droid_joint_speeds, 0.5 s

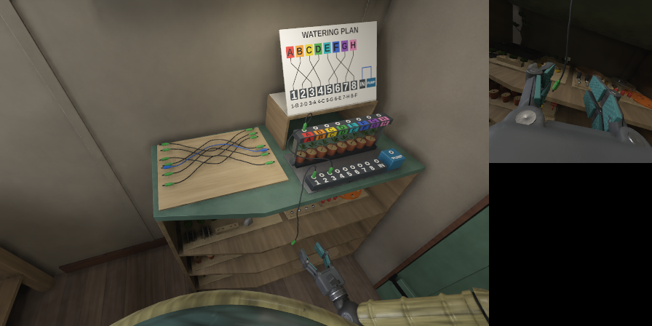R joints 61 52 47 112 -81 69 139, 549 -166 667, 83 56 1, 56 -83 -1, 64. Torso joints 668. Base. Camera 131 15 1520, 70 14 -70, 20 -98 0

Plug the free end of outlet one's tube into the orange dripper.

[-0.09, -0.08, 0.01, -0.14, -0.03, 0.06, 0.04, 0.43, 0.002, 0.000, 0.000, 0.000]
